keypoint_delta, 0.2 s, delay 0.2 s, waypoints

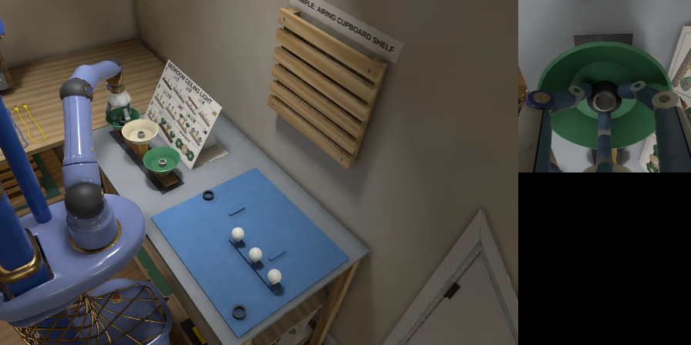R -490 1103 1393, 1 100 0, 99 -1 15, 36, tips 0 -26 146, 22 13 146, -23 13 146. Base. Camera 1200, 6 70 71, 100 -8 0

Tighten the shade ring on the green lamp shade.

R501499500514500502485500497t500524488i471482482m530483482 B500500500
